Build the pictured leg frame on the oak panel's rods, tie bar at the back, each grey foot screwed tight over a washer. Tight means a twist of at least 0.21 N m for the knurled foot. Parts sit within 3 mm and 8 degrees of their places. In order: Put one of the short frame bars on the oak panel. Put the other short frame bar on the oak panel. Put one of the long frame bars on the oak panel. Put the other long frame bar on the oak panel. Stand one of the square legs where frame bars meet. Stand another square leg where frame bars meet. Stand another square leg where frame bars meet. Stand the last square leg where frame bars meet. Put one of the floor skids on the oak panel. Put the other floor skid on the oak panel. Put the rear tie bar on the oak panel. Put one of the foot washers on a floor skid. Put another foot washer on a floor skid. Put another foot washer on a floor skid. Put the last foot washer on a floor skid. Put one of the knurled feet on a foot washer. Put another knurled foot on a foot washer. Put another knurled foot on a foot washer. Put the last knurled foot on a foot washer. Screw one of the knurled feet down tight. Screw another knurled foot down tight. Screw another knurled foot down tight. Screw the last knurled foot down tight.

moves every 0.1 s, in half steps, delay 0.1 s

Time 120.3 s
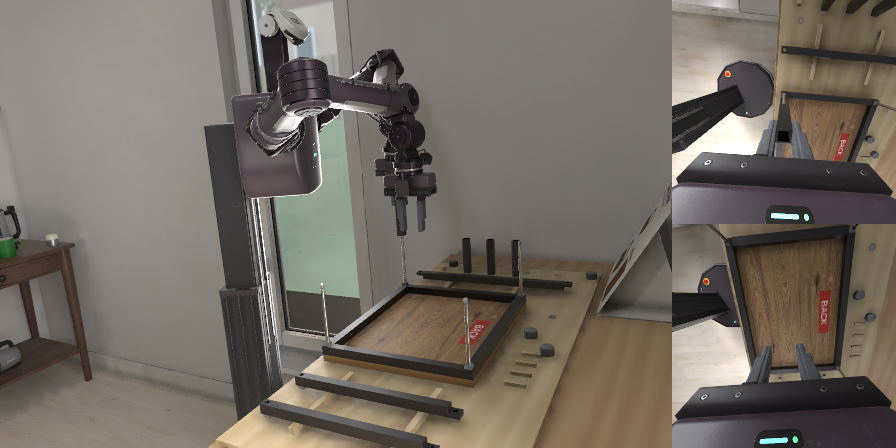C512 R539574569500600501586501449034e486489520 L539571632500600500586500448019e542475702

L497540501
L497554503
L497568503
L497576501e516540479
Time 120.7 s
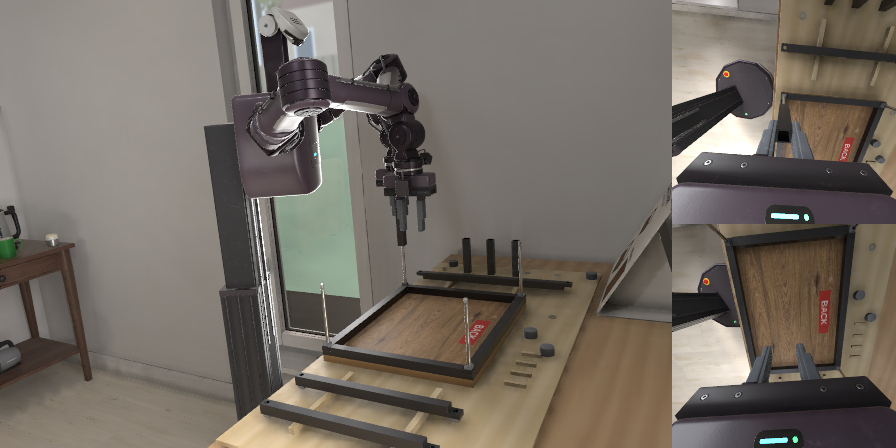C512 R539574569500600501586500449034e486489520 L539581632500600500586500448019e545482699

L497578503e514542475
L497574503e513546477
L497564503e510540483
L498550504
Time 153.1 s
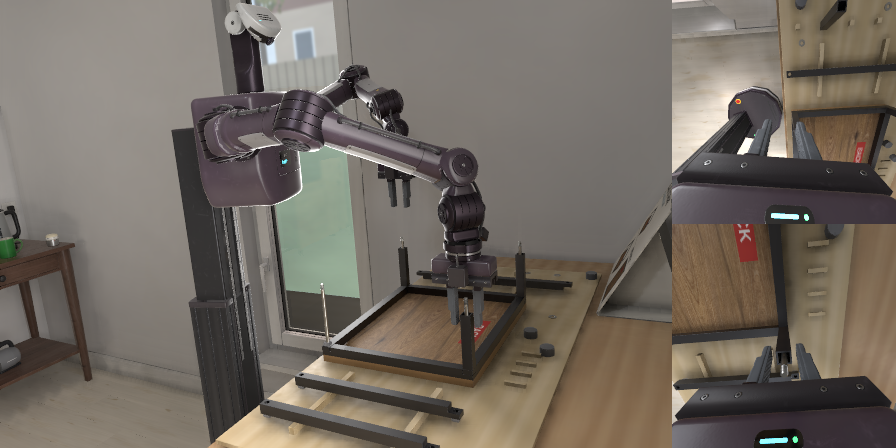C512 R553604501500600500586500448034e484503504 L543576653500600500577500436043e519483719

R495432506 L554524527500494500500
R483426514 L568532534500494500500
R469428525 L581538540499494497500e519528493
R455438536 L586538542501492498500e523528489
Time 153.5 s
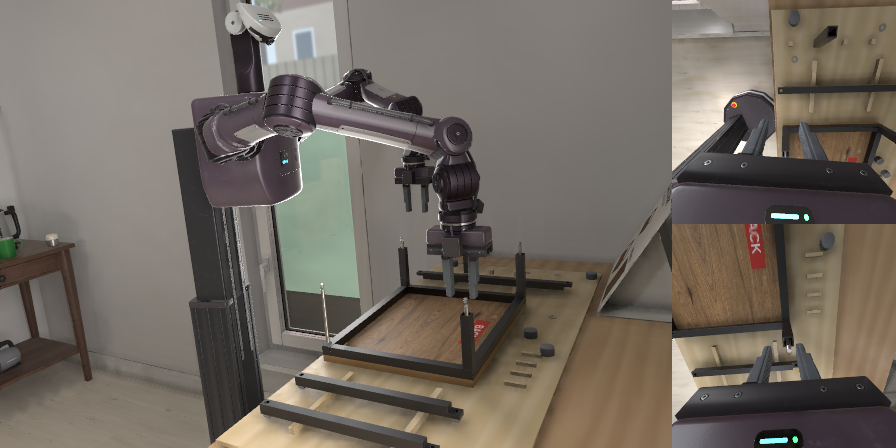C512 R549588504501600500586499448034e478495501 L559583660500600500580500440043e521488719

R444448549 L586540542501492498500e526530481
R430464560 L587540540501492498500e528530478
R421476567 L585542539500492500500e533538471
R419482571e460486486 L578542536500494500500e531538470
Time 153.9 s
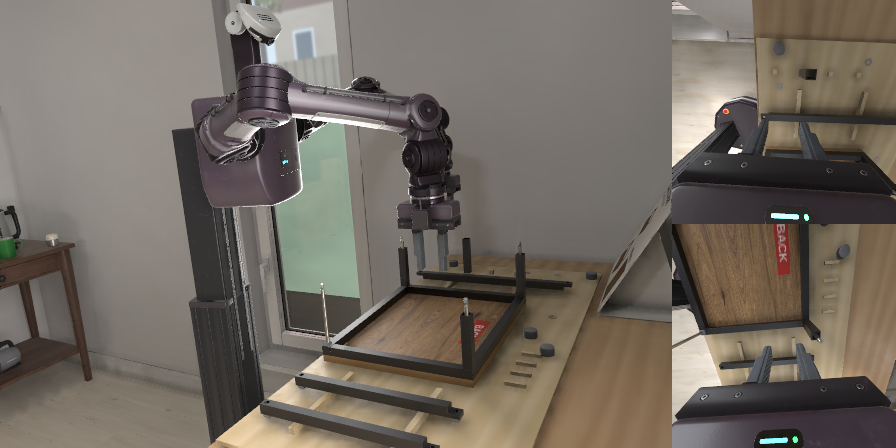C512 R535580516501600499586499448034e466492496 L578593669499600500583501445043e527495714

R419484571e465482490 L566542533501494498500
R417482570e470486493 L554536525e525528470
R420482569e476490495 L540530518499496497500e521532474
R430486560e484484501 L525526512e516526481
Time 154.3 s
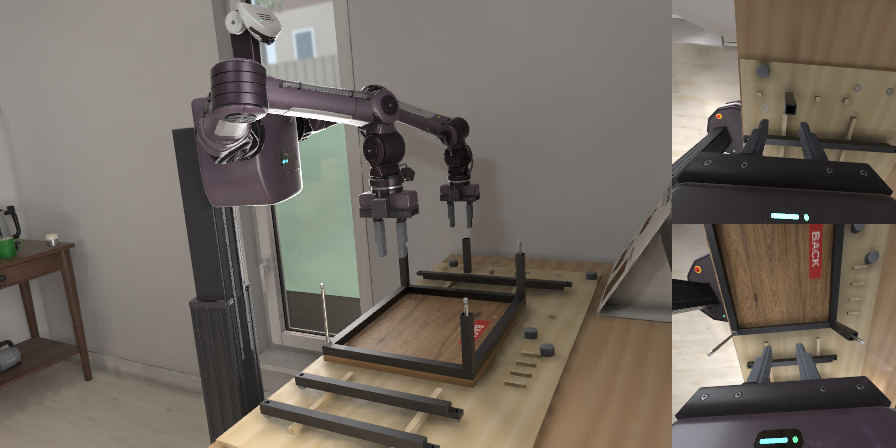C512 R518576532501600499586499448034e458489493 L591601675499600500585501448043e532501709

R443488547e489480504 L515520507
R457490535503500503500 L506510501
R470494526
R483498512
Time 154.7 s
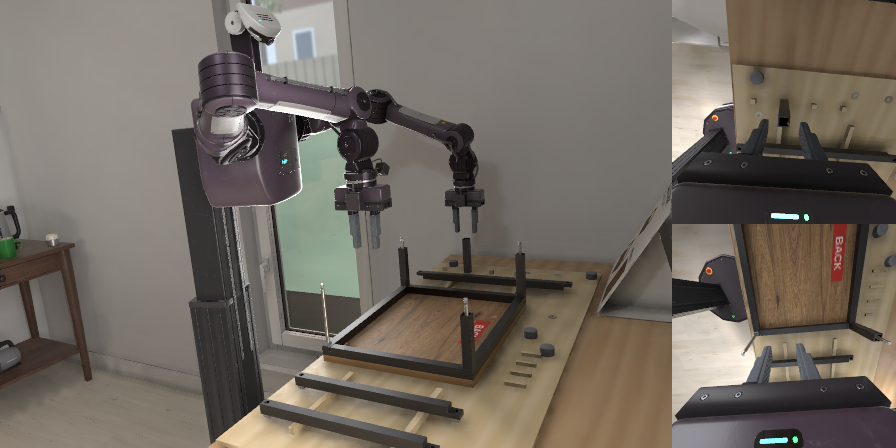C512 R509574540500600500586500448034e455486493 L593605676500600500586500448043e533503707

R494498504500500500500
hold
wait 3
R496500498
hold
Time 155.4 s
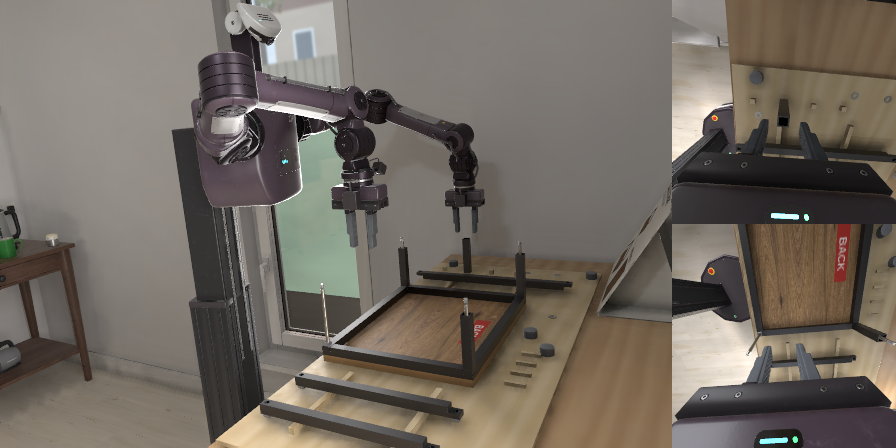C512 R508574541499600500586500448034e455486493 L593604676500600500586500448043e533503707

hold
hold
L497508501
L496520500
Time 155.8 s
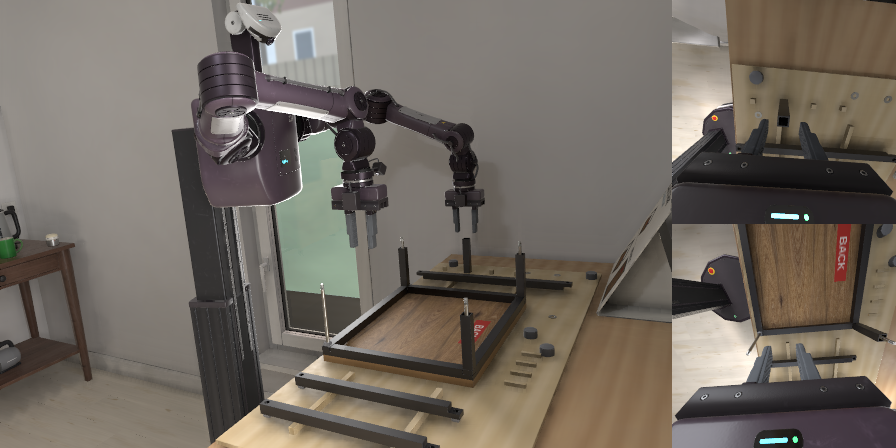C512 R508574540499600500586500448034e455486493 L593605676500600500586500448043e533504707

L496526498
L496528498
L496528498
L496528498
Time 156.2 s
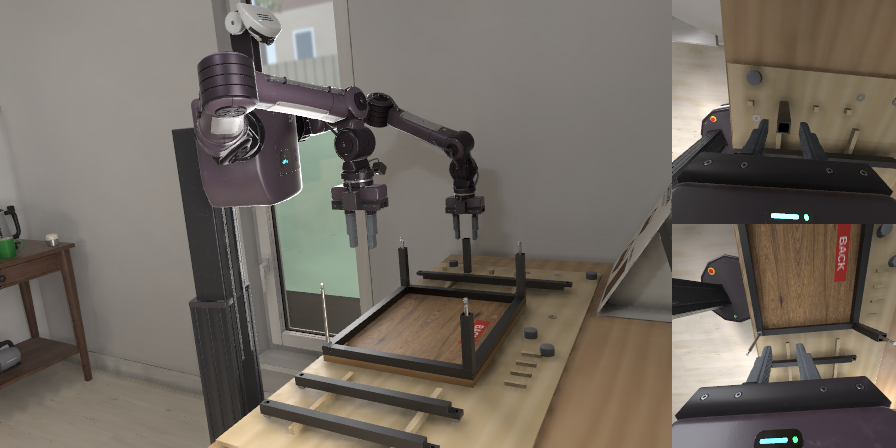C512 R508574541499600500586500448034e455486493 L593612675500600500586500448043e534507706

L496522500
L496516500
hold
L497500501
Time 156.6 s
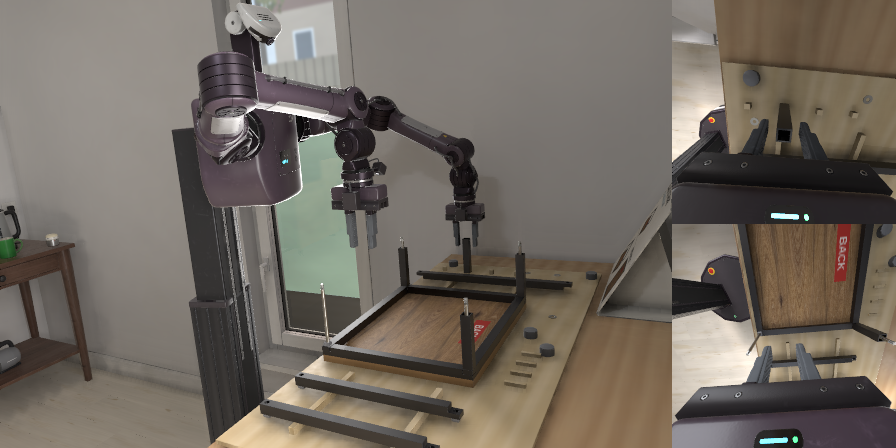C512 R508574541499600500586500448034e455486493 L593616675500600500586500448043e534509705

L497498501500498500460
L497500501500498500460
L497500501500500500460
L497498501
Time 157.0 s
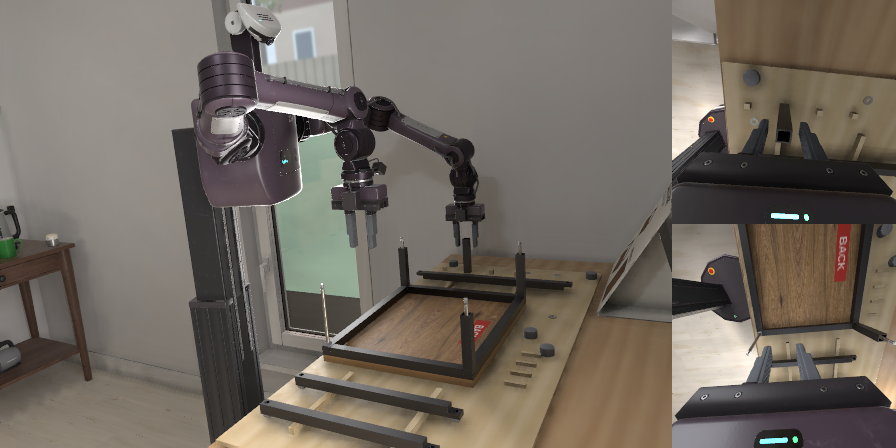C512 R508574541499600500586500448034e455486493 L593616675500600500586500449043e534509705

hold
L496498498500500500471
hold
hold
hold
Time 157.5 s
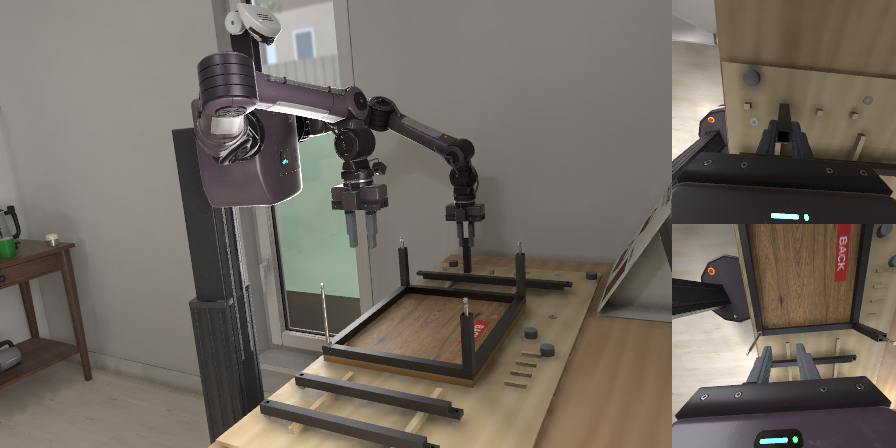C512 R508574541499600500586500448034e455486493 L593616675500600500586500449019e534509705

L497498501
L497498501500500500500
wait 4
R500498487 L495482497
R503498470 L493466492
R506500454 L485454480
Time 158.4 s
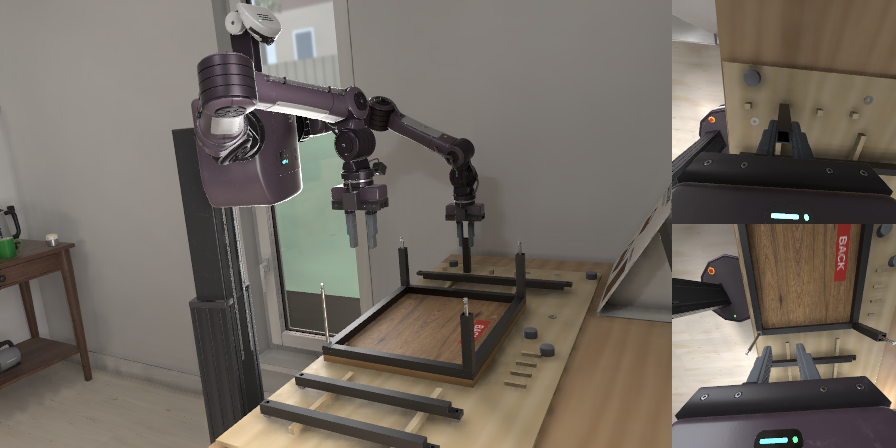C512 R509574539499600500586500448034e453487493 L593614675500600500586500449019e534507706

R508500440 L477448465500498500500
R512500422 L467442452500496500500
R513498409 L458442439500496500500
R514498407500502500500e482506496 L452450427500496500500e506476487
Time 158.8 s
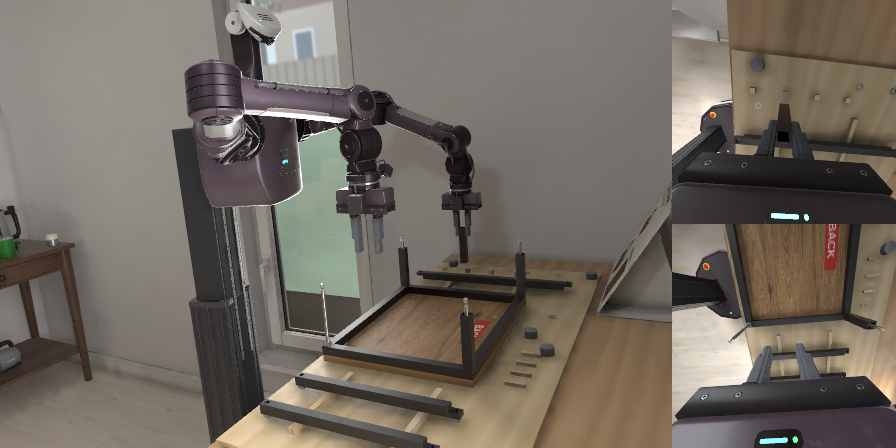C512 R512574524499600500586501448034e447491490 L587602667501600500587499450019e532503708

R515500410 L448460421499494502500e510482478
R514500423 L446464418499494502500e513486473
R509498438 L446466418500494500500e514488469
R505498456 L446464418500494500500e515480463
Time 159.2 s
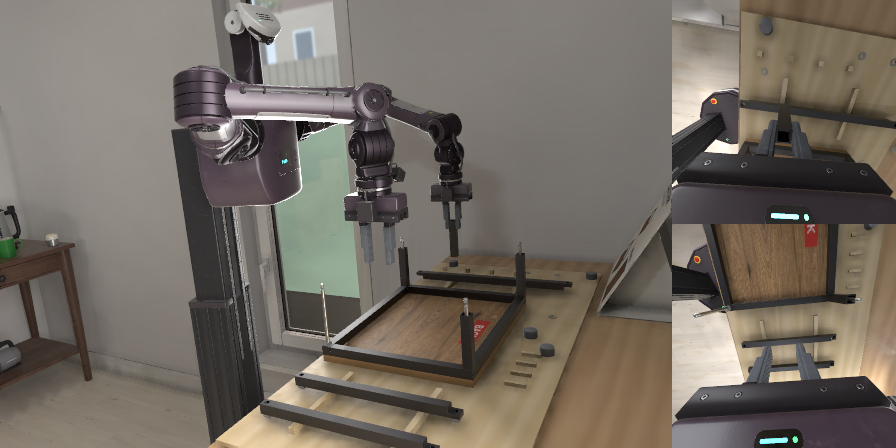C512 R515574505499600501585501448034e444492490 L576594649500600500589500454019e534499704

R503498470 L445464419499494502500e515468454
R500498487 L444466421500496500500e515468449
L445466419500496500500e513466444
L445466419497494501500e511468439
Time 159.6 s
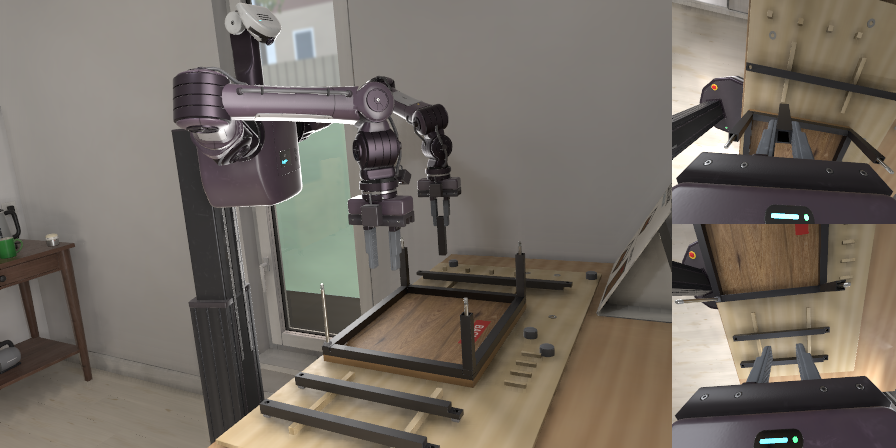C512 R516574499499600501585501448034e444492490 L564586631501600500591500458019e537491693

L445466419497494501500e509474438
L445464419500494500500e505466432
L446464422500494500500e501468426
L447466420e500474429
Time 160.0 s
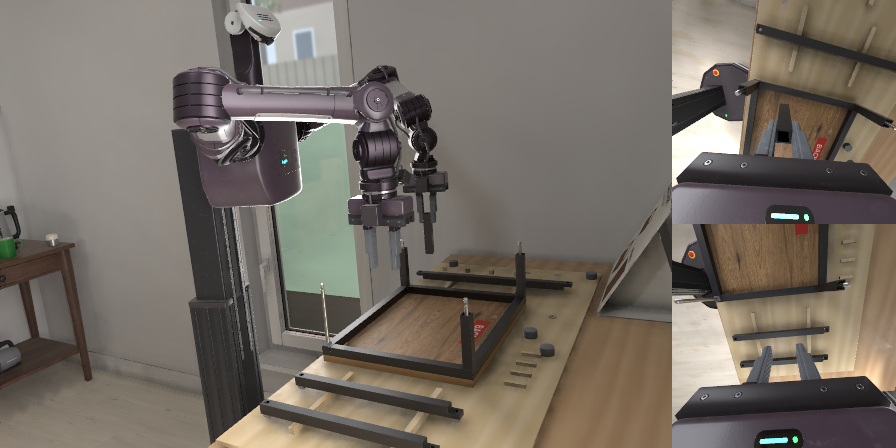C512 R516574499499600500585501448034e444492490 L552579612501600500593500462019e537484679

L447468423497496501500e491468428
L455470435500494500500e488472435
R498498504 L462476449500496500500e491486447
L471482462
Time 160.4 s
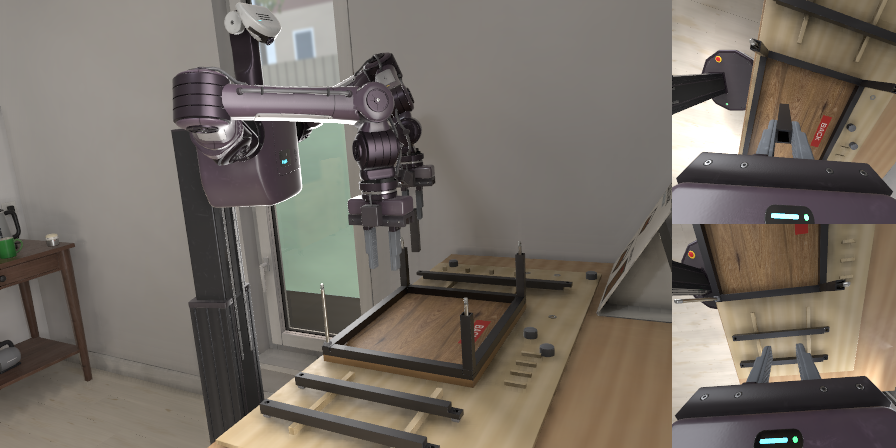C512 R516574499499600500585501448034e444492490 L542572596501600500594500466019e535479666

L482486476498498499500
L492492490
hold
hold
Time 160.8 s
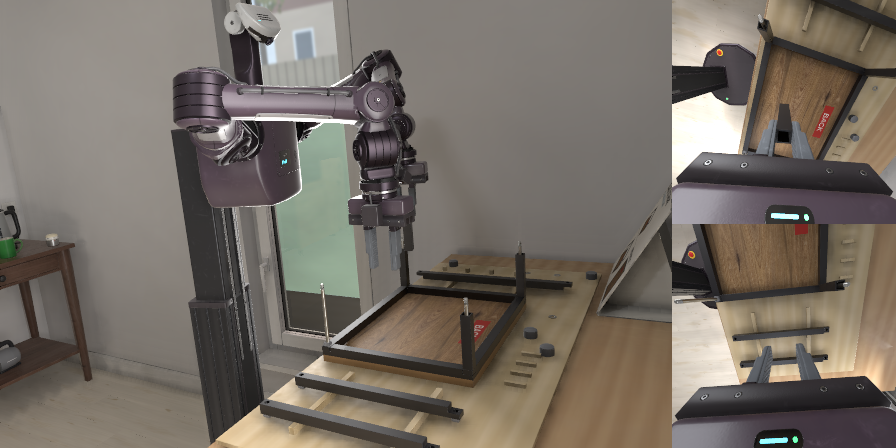C512 R516574499499600500585501448034e445492490 L538570591501600500594499467019e535478663

hold
L497498503
hold
R498498504
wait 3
B498499495
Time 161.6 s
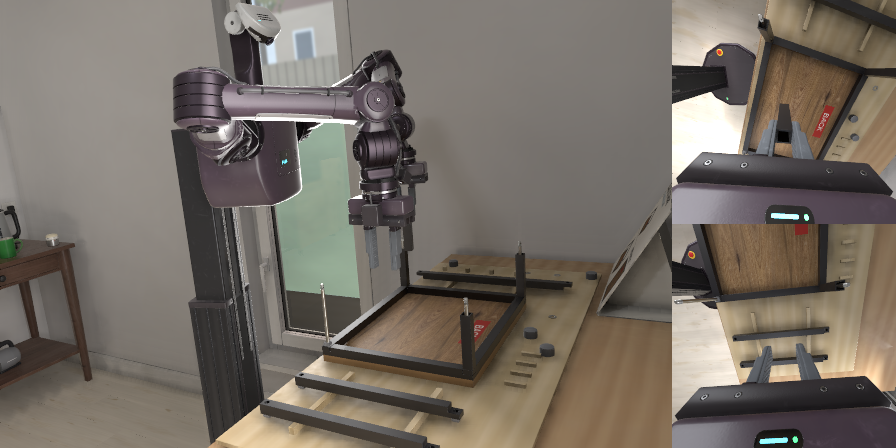C512 R516574499499600500585501448034e445492490 L538570591501600500594499467019e535478663

B492497482
B484493464
B478491449
B474490441
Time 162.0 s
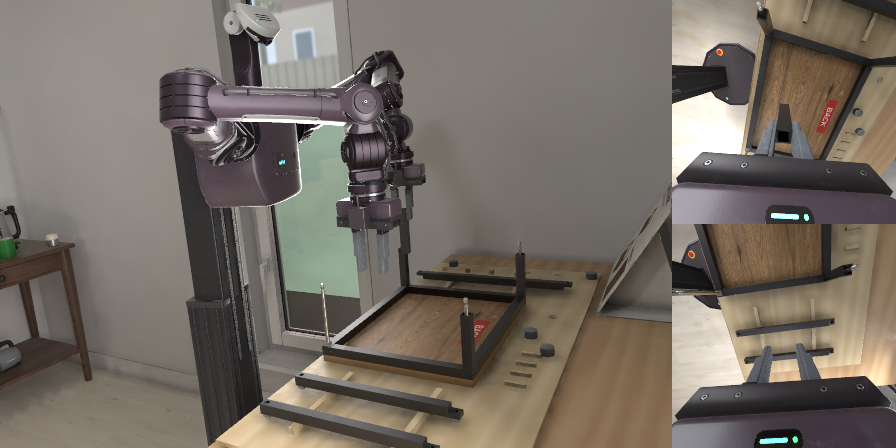C512 R503574494499600500581501441034e424492489 L532571583500600499592500460019e532478652

B474490441
B477490449
B483493462
B492497480
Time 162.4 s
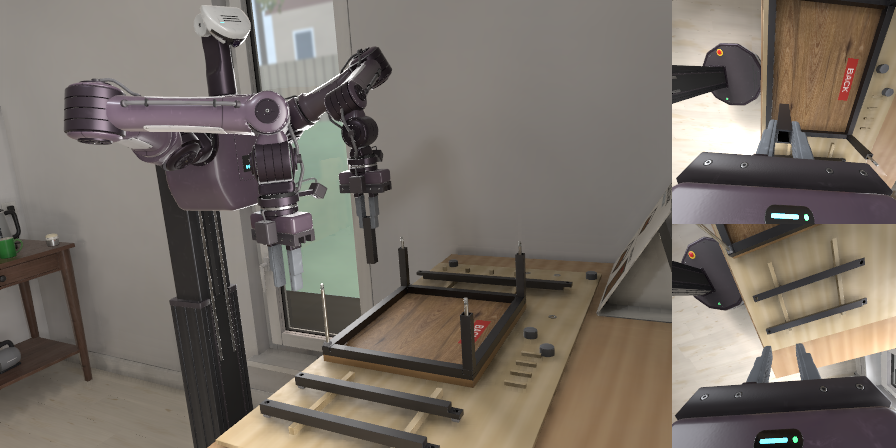C512 R466574483500600501570500428034e394492491 L509570566501600500583499445019e525478636

R510498507
hold
hold
L491496500500500500500
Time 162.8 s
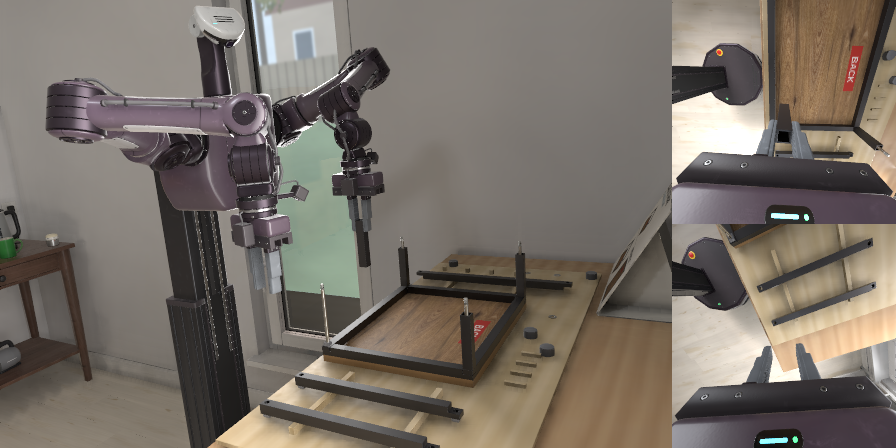C512 R465574483499600500569501427034e393492492 L511571565500600499582500443019e525478635

hold
hold
hold
hold
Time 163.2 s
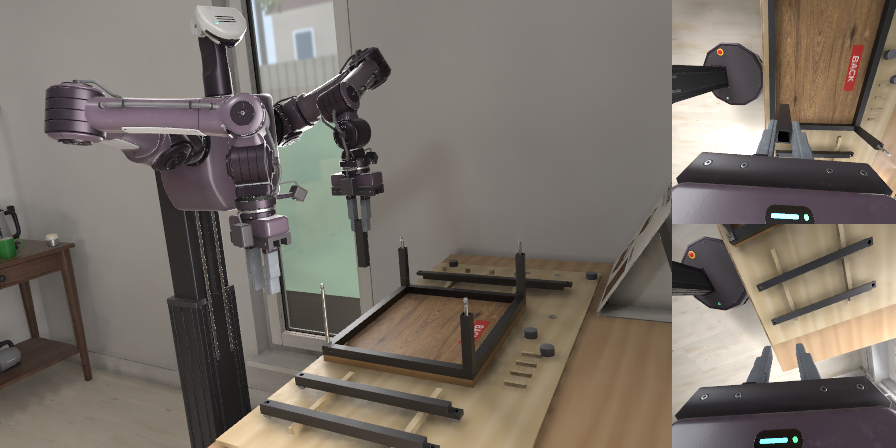C512 R463574482500600500568500427034e392492492 L508570564501600500582499443019e525478635

hold
L499498502
L485496493
L474494484
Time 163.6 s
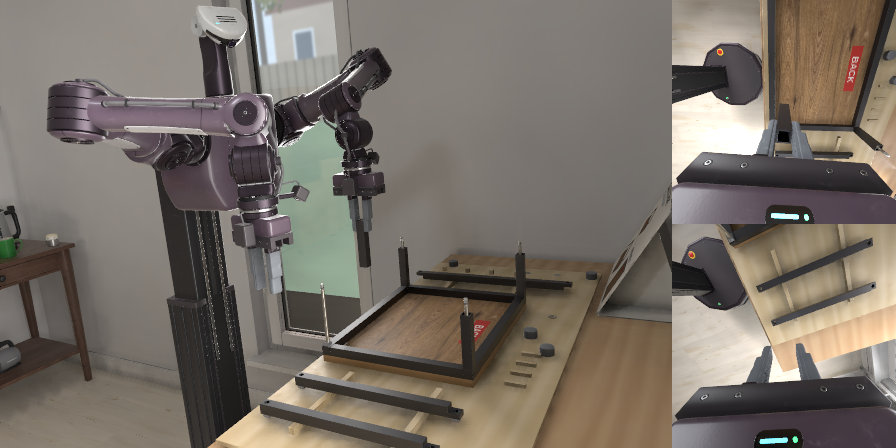C512 R464574482499600500569501427034e392492492 L509570564500600499582500443019e524478634

L463492474500498500500
L457492465500496500500e472490456
L448494456498496499500e459482446
L441492451498496499500e457490440
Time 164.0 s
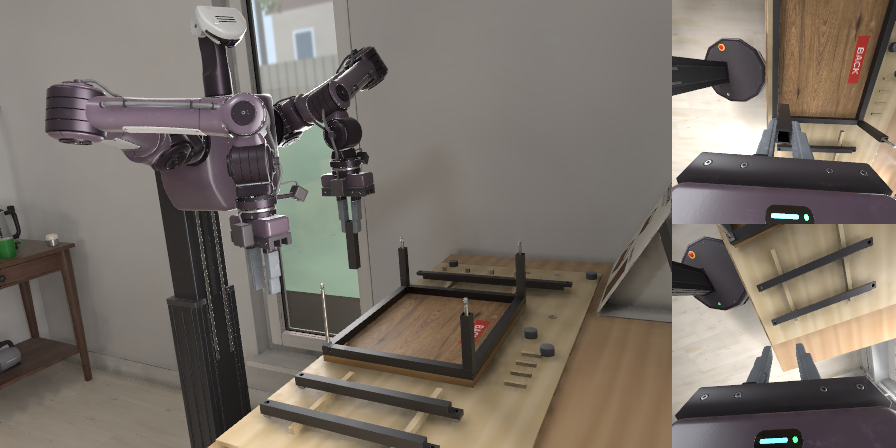C512 R463574482499600500568501427034e392492492 L501569557500600500583499445019e518476625

L441494451500496500500e461502442
L447498458499496502500e464508448
L458502467
L471504478498498499500
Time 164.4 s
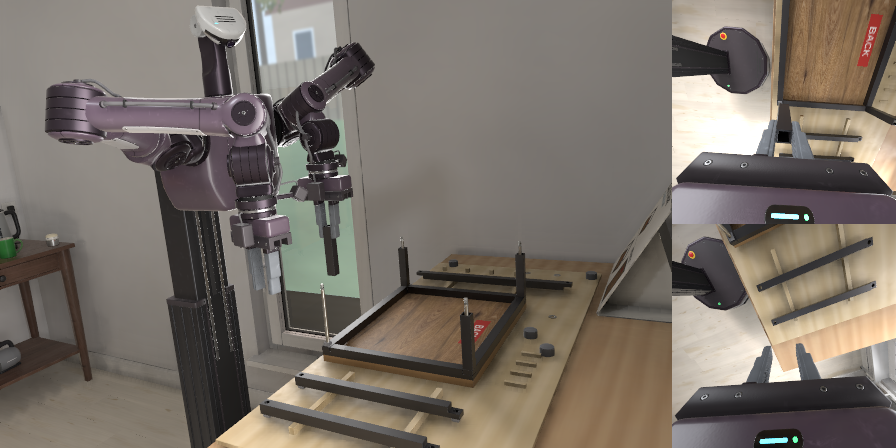C512 R463574482500600500568501427034e392492492 L488569546500600499585500447019e511477614

L480508486
L487508494
L494504499
hold
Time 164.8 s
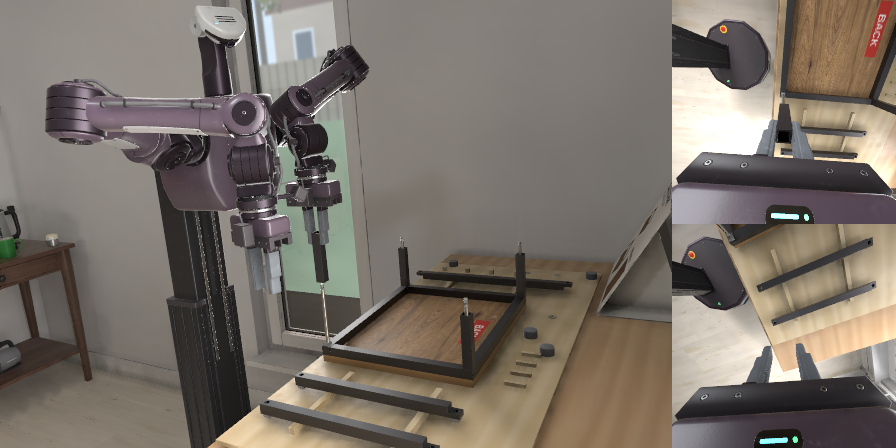C512 R464574482499600500569501427034e392492492 L485570543501600499585499448019e509478611

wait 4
L499498506
hold
hold
hold
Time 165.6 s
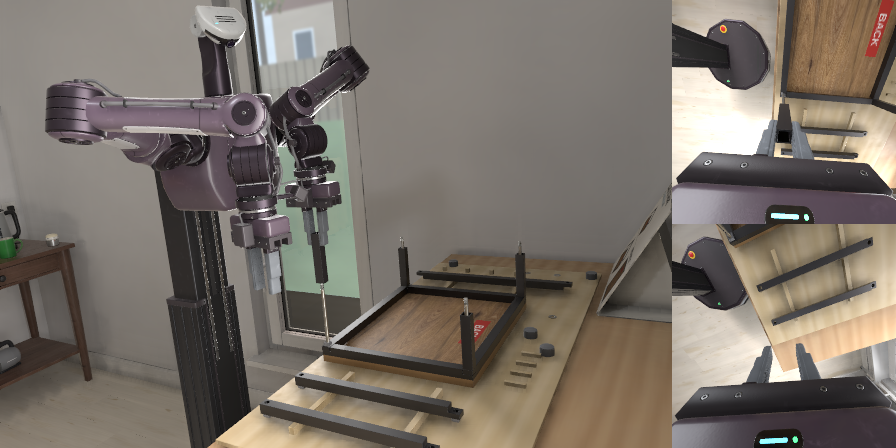C512 R464574482500600500568501427034e392492492 L485570543501600499585499448019e509478611

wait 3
L499506502
L497518501
L497534503
L497548503
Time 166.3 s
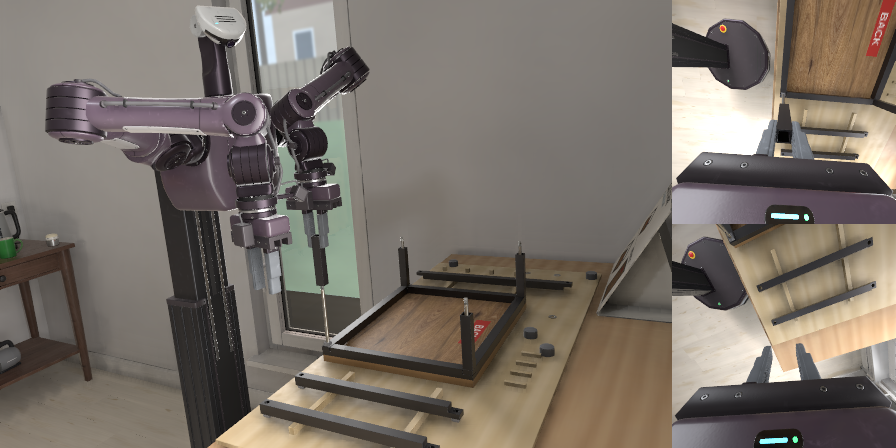C512 R464574482500600500568501427034e392492492 L485574543501600499585499448019e509481610

L497568503
L498582504
L498584504e498548479
L498578504e494542480
